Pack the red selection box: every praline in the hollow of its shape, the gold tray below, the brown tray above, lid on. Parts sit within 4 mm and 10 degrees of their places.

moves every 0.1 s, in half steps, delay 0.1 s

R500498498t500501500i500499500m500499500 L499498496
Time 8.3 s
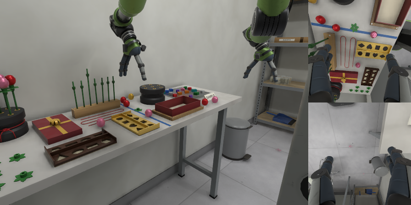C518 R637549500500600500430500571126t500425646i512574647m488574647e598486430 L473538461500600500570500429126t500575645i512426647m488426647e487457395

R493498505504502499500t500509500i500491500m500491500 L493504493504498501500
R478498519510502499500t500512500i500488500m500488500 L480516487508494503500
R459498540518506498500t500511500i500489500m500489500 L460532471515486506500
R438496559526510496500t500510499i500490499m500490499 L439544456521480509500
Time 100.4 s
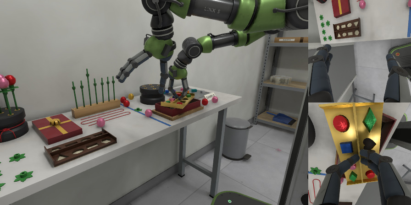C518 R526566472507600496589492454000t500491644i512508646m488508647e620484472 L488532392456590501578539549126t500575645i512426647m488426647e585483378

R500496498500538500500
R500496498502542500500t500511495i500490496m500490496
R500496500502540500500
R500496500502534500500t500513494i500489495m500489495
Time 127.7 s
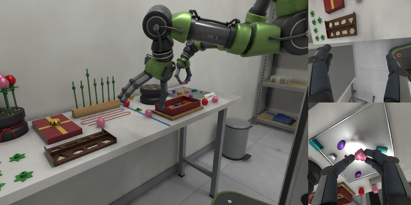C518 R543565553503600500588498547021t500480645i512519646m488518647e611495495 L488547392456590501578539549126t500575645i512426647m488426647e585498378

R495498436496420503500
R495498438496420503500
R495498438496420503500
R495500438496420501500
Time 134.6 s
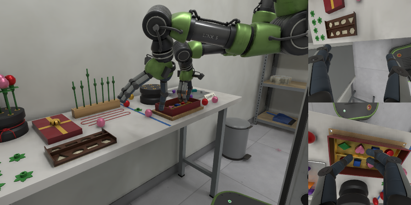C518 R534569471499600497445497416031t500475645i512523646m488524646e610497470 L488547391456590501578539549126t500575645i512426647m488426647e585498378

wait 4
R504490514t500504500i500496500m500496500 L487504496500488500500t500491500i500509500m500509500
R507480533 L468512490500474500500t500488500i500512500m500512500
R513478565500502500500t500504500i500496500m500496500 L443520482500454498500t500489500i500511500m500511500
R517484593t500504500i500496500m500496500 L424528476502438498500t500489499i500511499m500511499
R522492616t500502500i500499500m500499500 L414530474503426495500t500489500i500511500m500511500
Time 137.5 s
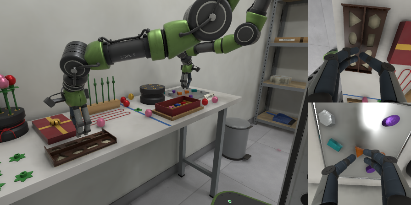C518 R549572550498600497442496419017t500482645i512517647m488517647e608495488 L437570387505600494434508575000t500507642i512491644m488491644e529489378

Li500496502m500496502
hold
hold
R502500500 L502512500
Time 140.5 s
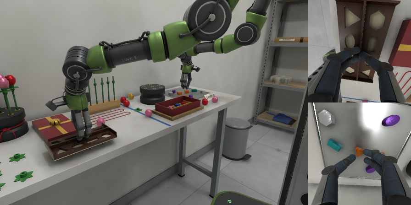C518 R549572550498600497442496419017t500482645i512517647m488517647e608495488 L438571388505600494434508575000t500508644i512492646m488492646e530490378

L581442576500510500500
L595466590500512500500
L602486597500512498500
L605496599500512498500
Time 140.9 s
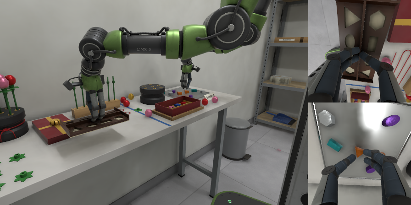C518 R549572550498600497442496419017t500482645i512517647m488517647e608495488 L449560399504600493438508578000t500508644i512492646m488492646e544495381

L605498599502512498500
L604500597502512500500
L602500597502514500500
L602500597500514500500
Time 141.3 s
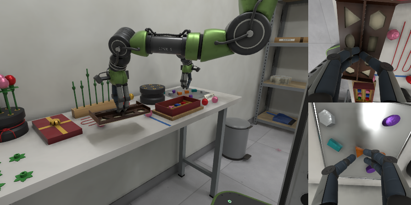C518 R549572551498600497442496419017t500482645i512517647m488517647e608495488 L467560416504600493444508583000t500508644i512492646m488492646e558498382

L602498597502512500500
L602498597502512500500
L602498597502512500500
L604500597502512498500
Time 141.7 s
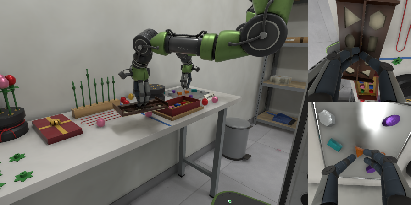C518 R549572551498600497442496419017t500482645i512517647m488517647e608495488 L485560433503600493451508587000t500508644i512492646m488492646e568499380

L602500597502512498500
L604500595502514498500
L602498595500514500500
L600500595500512500500
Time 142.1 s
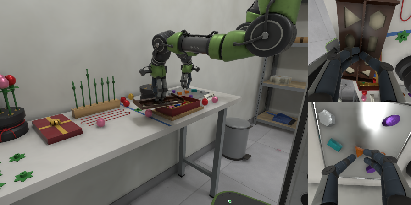C518 R549572551498600497442496419017t500482645i512517647m488517647e608495488 L503560449503600492458508590000t500508644i512492646m488492646e572499378

L596502592502512500500
L589508585502510498500
L572514567502510498500
L551520545
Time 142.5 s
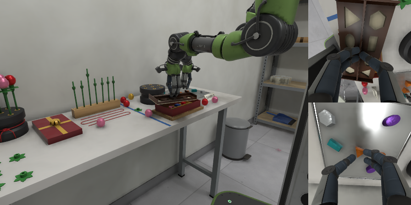C518 R549572551498600497442496419017t500482645i512517647m488517647e608495488 L521561467502600492465508593000t500508644i512492646m488492646e570499381

L530518524
L514512510
hold
hold
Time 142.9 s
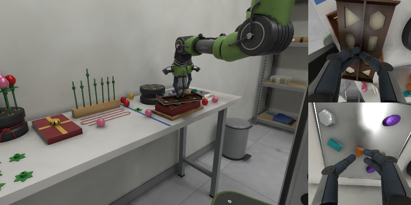C518 R549572551498600497442496419017t500482645i512517647m488517647e608495488 L527564472503600492467508594000t500508644i512492646m488492646e569499382

hold
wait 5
L501500496
hold
hold
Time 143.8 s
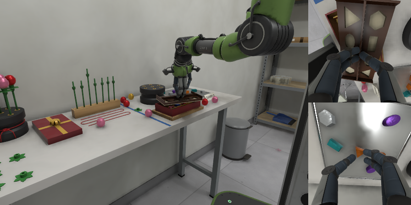C518 R549572551498600497442496419017t500482645i512517647m488517647e608495488 L527564471503600492467508594000t500508644i512492646m488492646e569499382

L500498498
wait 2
L500506500498502500500
L500512500
L500516500
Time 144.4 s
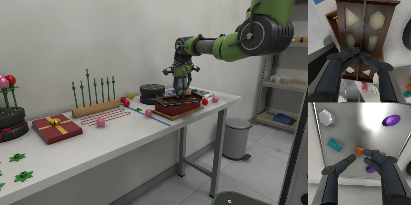C518 R549572551498600497442496419017t500482645i512517647m488517647e608495488 L526565471503600492467509594000t500508644i512492646m488492646e569499382

L500512500
L500508500
hold
hold
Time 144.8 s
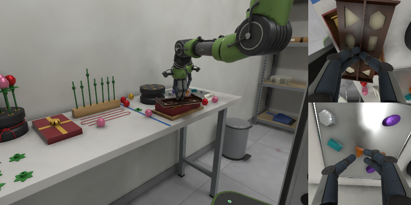C518 R549572551498600497442496419017t500482645i512517647m488517647e608495488 L526567472503600491468509594000t500508644i512492646m488492646e569499383

hold
R502510500 Lt500494498i500506498m500506498
R502520500500498500500 L502496498t500499500i500501500m500501500
R502528500 L502484498t500502500i500498500m500498500
R502526498502498500500 L500468498t500503500i500497500m500497500
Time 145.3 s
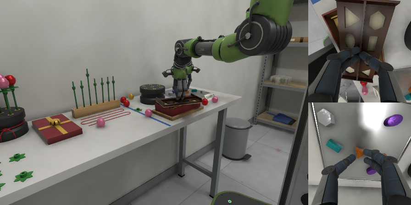C518 R549575551498600496442496419017t500482645i512517647m488517647e607495489 L526566472503600491468509594001t500509645i512492647m488492647e569499383

R502520498 L495448495t500503499i500496499m500496499
R500514498 L486438484500498500500
R500508498 L462438459500496502500t500502500i500497500m500497500
R500504498500500500500 L436448434500492502500t500502501
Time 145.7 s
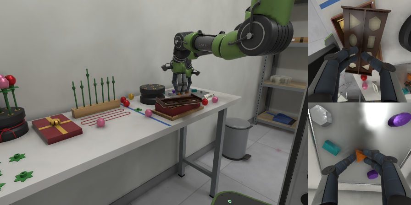C518 R549578551498600497443496418017t500482645i512517647m488517647e606495489 L523557469503600492467509594008t500513644i512488646m488488646e569499381

L415464415502490502500t500502501
L406482406502488502500t500502501m500499501
R502498500 L401494401502488502500
L401498401502488502500
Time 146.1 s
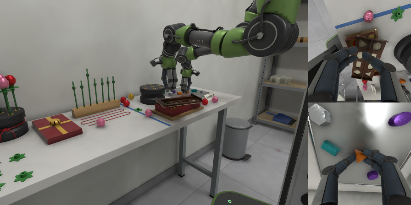C518 R549579551498600497443496418017t500482645i512517647m488517647e606495489 L510552457503600493462507592010t500514645i512487646m488486646e571499378

R502498500 L401498401502488502500
L404500402502488502500
L409502410502490502500
L418504419502490502500
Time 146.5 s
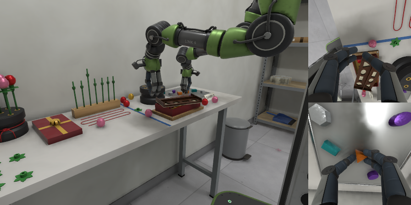C518 R549579551498600497443496418017t500482645i512517647m488517647e606495489 L493552440503600495455505589011t500515645i512487646m488486647e571499378

L439508438
L460510457500494502500
L481508478
hold
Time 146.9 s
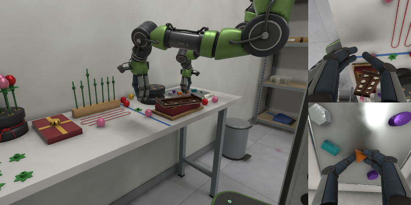C518 R549579551498600497443496418017t500482645i512517647m488517647e606495489 L482554430503600497451504587011t500515645i512487646m488486647e568499380

hold
hold
hold
hold
Rt500505500i500495500m500495500
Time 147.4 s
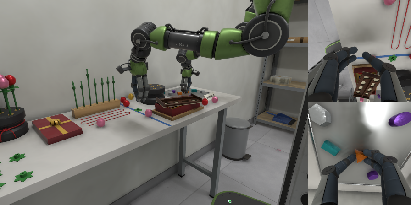C518 R549579551498600497443496418017t500482645i512517647m488517647e606495489 L481554430502600496451504587011t500515645i512487646m488486647e568499380

hold
Rt500505500i500495500m500495500
Rt500499500i500494500m500500499
Ri500494499m500501499
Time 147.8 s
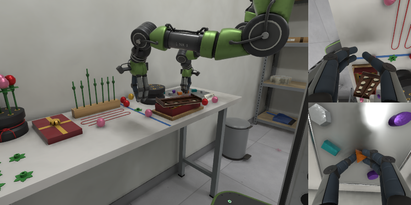C518 R549579551498600497443496418012t500484646i512514647m488514647e606495489 L481554430502600496451504587011t500515645i512487646m488486647e568499380

Ri500493499
Ri500493499
Rt500504499i500497499m500499500
Rt500508497i500496498m500496499
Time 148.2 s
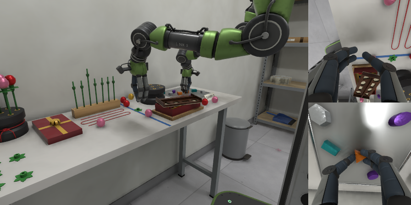C518 R549579551498600497443496418013t500482646i512510648m488515646e606495489 L481554430502600496451504587011t500515645i512487646m488486647e568499380

hold
R502490498i500495498
R502476498t500504499i500495498m500498499
R501452496500498500500
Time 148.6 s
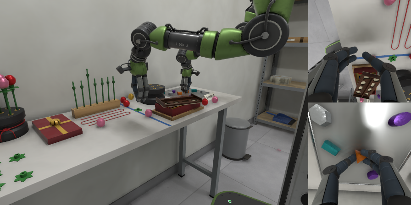C518 R549577551498600497443496418011t500485645i512511647m488514646e607495489 L481554430502600496451504587011t500515645i512487646m488486647e568499380

R501430492
R498416474500490500500
R495410446500478500500
R492424414500464500500t500505499m500497500
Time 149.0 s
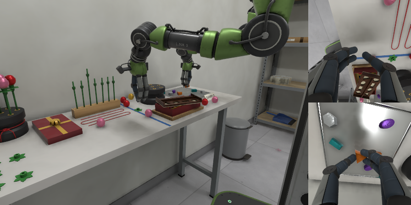C518 R548564547498600497447497415011t500484646i512511647m488514646e611497485 L481554430502600496451504587011t500515645i512487646m488486647e568499380

R490452388500454500500t500506498m500497499
R490478372500448500500i500494498m500496499
R487492364500446500500
R487498364498444500500
